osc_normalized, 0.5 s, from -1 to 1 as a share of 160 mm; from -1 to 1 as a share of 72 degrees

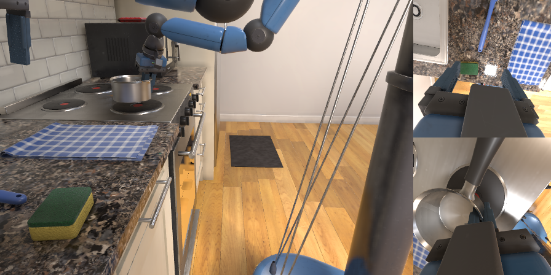R 639 -281 982, 27 -18 -94, -78 -61 -11, 11. L 687 321 1152, 17 0 -99, 0 -100 0, 94. Camera 346 731 1204, 7 -93 -37, -100 -8 0

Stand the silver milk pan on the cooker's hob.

[-0.021, -0.215, -0.205, -0.002, 0.005, -0.008, 0.14, 0.000, 0.000, 0.000, 0.000, 0.000, 0.000, -1.00]
